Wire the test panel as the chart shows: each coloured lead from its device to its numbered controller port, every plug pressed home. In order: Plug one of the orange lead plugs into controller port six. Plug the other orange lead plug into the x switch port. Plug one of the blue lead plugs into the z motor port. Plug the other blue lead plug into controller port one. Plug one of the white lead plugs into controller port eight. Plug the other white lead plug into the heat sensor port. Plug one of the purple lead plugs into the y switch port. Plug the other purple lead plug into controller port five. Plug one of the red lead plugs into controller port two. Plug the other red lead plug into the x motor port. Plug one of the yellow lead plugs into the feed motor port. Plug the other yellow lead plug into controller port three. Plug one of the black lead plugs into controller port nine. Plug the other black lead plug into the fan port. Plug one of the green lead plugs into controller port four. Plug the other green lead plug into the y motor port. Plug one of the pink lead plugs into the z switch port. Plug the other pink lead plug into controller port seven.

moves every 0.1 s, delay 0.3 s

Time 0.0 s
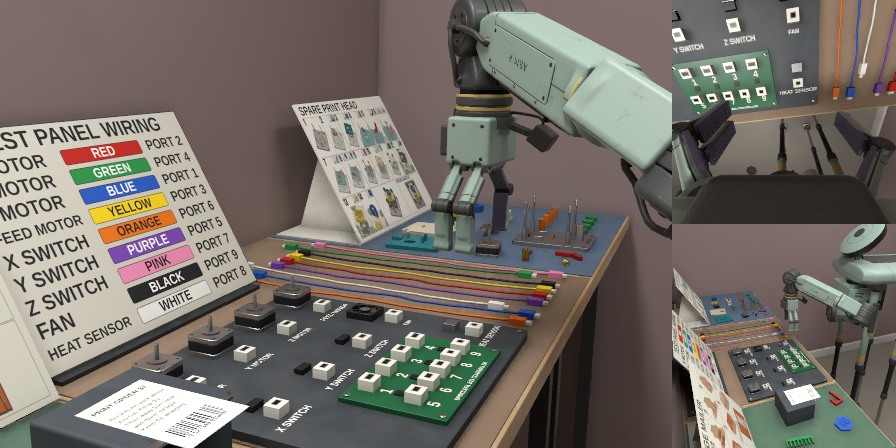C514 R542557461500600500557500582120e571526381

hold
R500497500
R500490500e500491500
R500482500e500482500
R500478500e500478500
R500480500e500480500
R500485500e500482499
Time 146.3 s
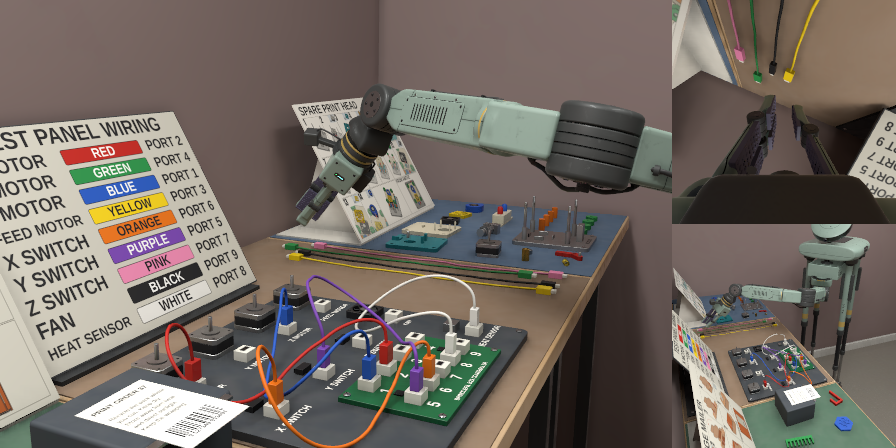C514 R488568560447573543474535410020e574528461

R498522502504506516500
R500515502503505511500
R500508502502503507500
R500505500501501504500
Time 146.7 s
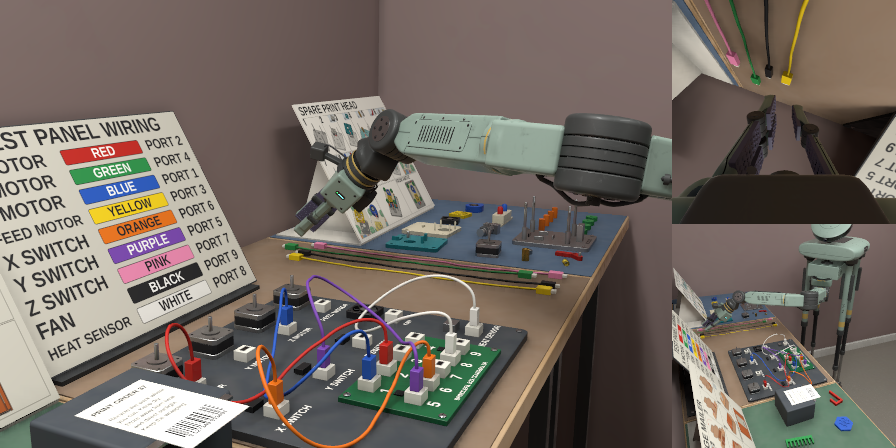C514 R487574560440563549463533413021e575531456

R500503500
hold
hold
hold
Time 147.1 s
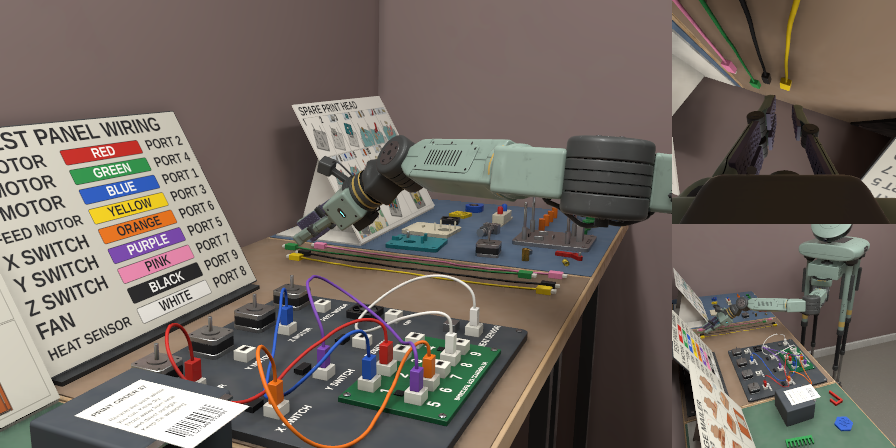C514 R487578561436556553457531415021e576537453

hold
R499503502
R497506505
R495512508
R494515508
R496514506
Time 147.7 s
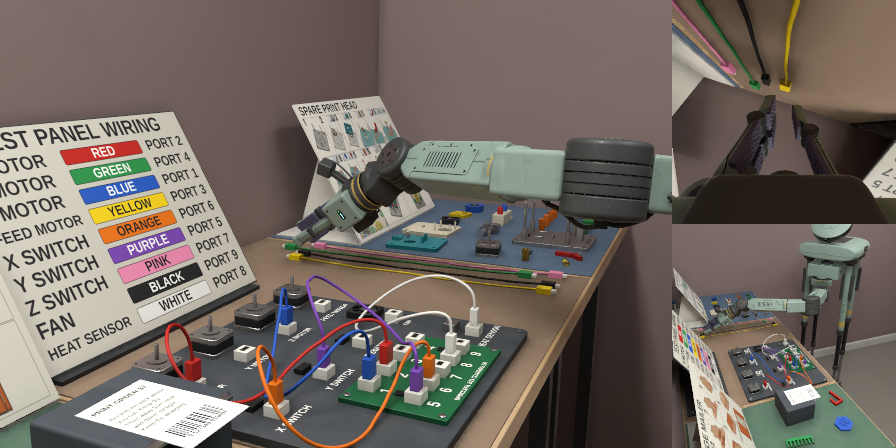C514 R487579561436556553457531415020e576537453

R498511503
R497508502
R496505502
R498502501
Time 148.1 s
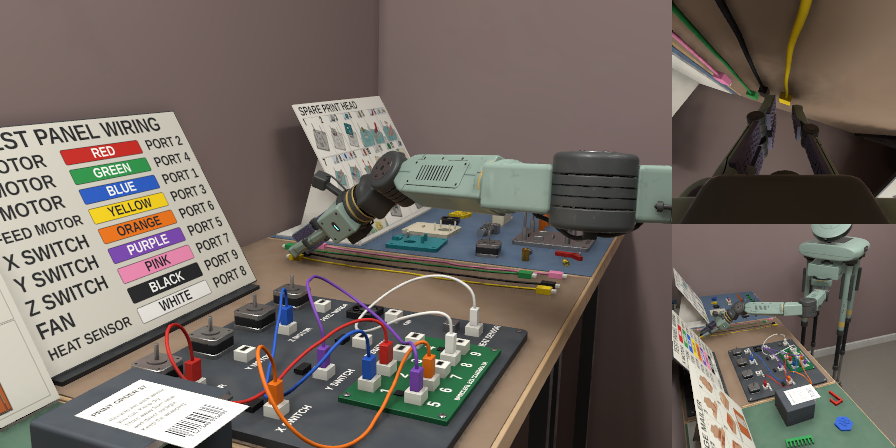C514 R485584564436556553457531415020e574541457

R500501500
R500501500499500500487
hold
hold
hold
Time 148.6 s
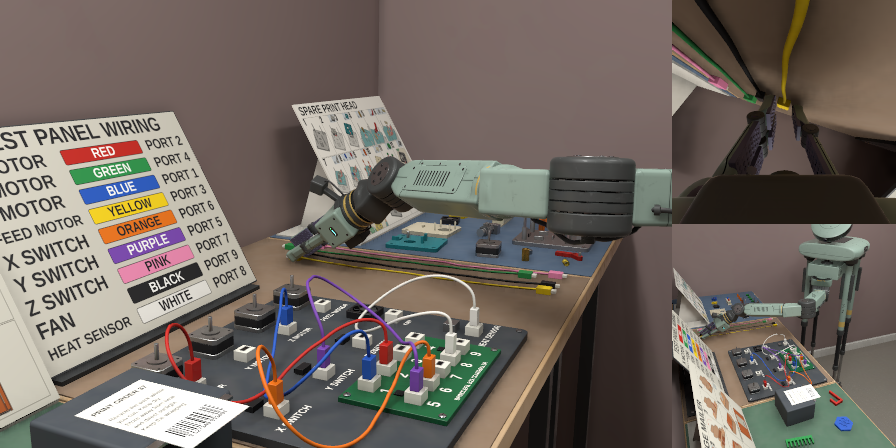C514 R484586565436556553457531415021e573543457

hold
hold
hold
hold
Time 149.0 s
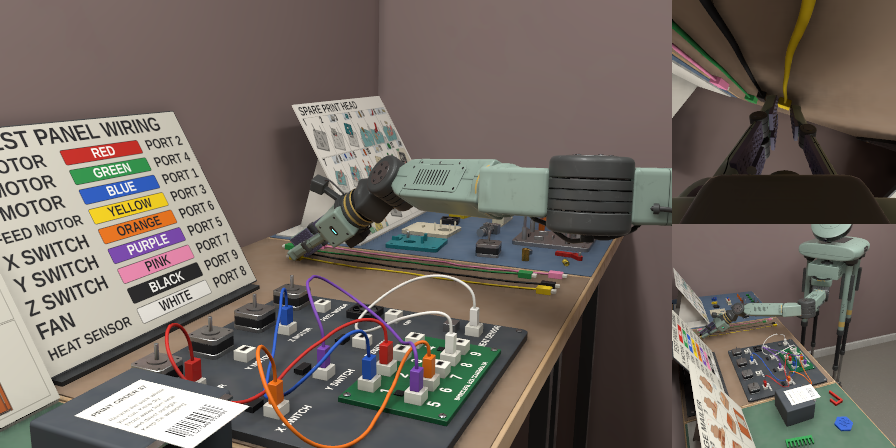C514 R484586565436556553457531415016e573542458

hold
hold
R496493500497500497500
R493482501495500494500
R493467499493499492500
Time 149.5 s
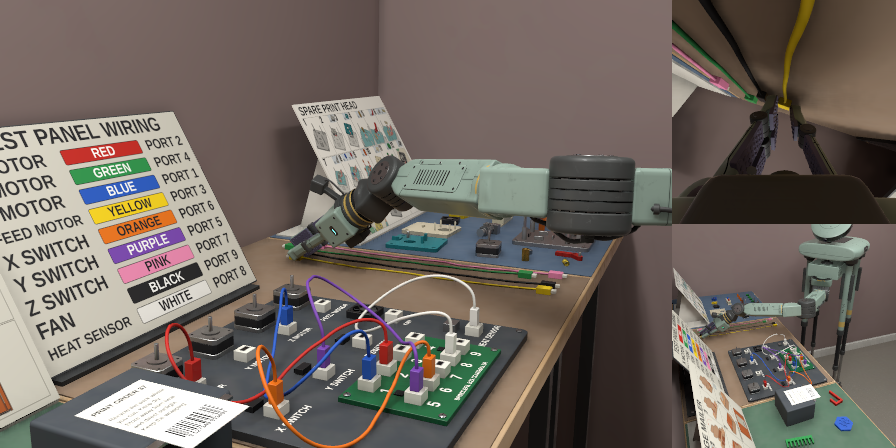C514 R484586565436556553457531415015e573542458

R496459493493497490500e501469516
R503453481499490487500e506466505
R509454471505481484500e511467494
R509461469509475484500e511472492
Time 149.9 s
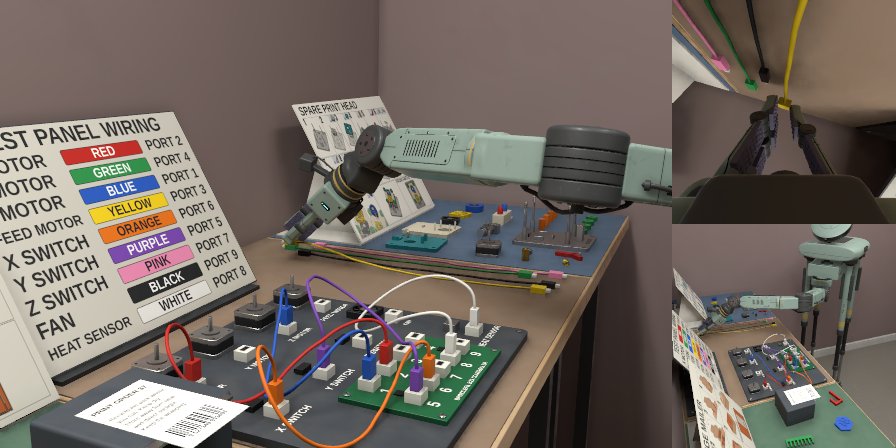C514 R481576564441566547461528412015e572535463

R508466473512472484500e509483492
R507473476513470486500e506492493
R507477478514470487500e504496493
R506480477514469488500e503499492
